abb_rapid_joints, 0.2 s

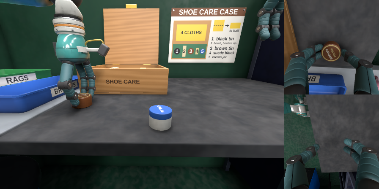R joints 140 96 -88 118 113 -96 53, 435 -293 180, 0 -1 -100, 100 -1 0, 63, tips 0 -41 145, 12 40 147, -12 40 147. L joints 106 68 -68 115 -89 90 -108, 476 163 27, 1 0 -100, -100 0 -1, 45, tips 0 31 145, 12 -30 147, -12 -31 147. Torso joints 327. Base. Head 0 17. Camera 182 0 123, 96 0 -29, 0 -100 0
T_ROB_R: MoveAbsJ [140.4,95.7,-88.0,117.5,113.4,-96.1,52.5], vmax, fine, tool0;
T_ROB_R: g_MoveTo 63.3;
T_ROB_R: Set_thumb [0.0,-40.8,145.2];
T_ROB_R: Set_index [11.5,39.6,146.7];
T_ROB_R: Set_middle [-11.5,39.6,146.6];
T_ROB_L: MoveAbsJ [106.0,68.0,-67.7,115.2,-89.0,89.8,-108.4], vmax, fine, tool0;
T_ROB_L: g_MoveTo 44.6;
T_ROB_L: Set_thumb [0.0,31.1,145.4];
T_ROB_L: Set_index [11.5,-30.2,146.5];
T_ROB_L: Set_middle [-11.5,-31.0,146.5];
Set_torso [326.8];
Set_base [0.0,0.0,0.0];
Set_head [0.0,17.1];

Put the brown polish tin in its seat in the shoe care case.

T_ROB_R: g_MoveTo 63.7;
T_ROB_R: Set_thumb [0.0,-41.1,145.2];
T_ROB_R: Set_index [11.5,39.7,146.7];
T_ROB_R: Set_middle [-11.5,39.7,146.7];
T_ROB_L: MoveAbsJ [107.4,68.3,-66.6,115.1,-87.2,91.3,-108.4], vmax, fine, tool0;
T_ROB_L: g_MoveTo 29.8;
T_ROB_L: Set_thumb [0.0,21.9,143.5];
T_ROB_L: Set_index [11.5,-23.4,145.4];
T_ROB_L: Set_middle [-11.5,-23.2,144.8];
Set_base [-0.1,0.1,0.0];
Set_head [0.1,17.0];
